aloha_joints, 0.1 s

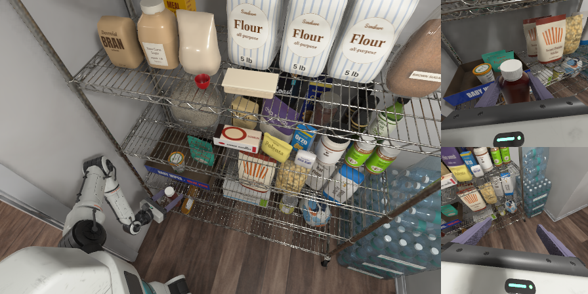R joints 5 61 23 137 -102 82 30, 437 -283 1011, 66 36 -66, 26 -93 -24, 128. L joints 34 72 -122 108 -47 -87 -29, 314 491 679, 84 41 -36, 44 -90 0, 70. Torso joints 308. Camera 330 -94 1782, 24 53 -81, 88 -47 -5
[0.601, 1.264, -2.125, 1.889, -0.829, -1.516, -0.499, 0.54, 0.084, 1.070, 0.398, 2.398, -1.779, 1.423, 0.518, 1.00, 0.308]

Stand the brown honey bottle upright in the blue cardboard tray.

[0.612, 1.266, -2.114, 1.870, -0.826, -1.493, -0.495, 0.51, 0.081, 1.067, 0.399, 2.399, -1.781, 1.422, 0.516, 1.00, 0.308]
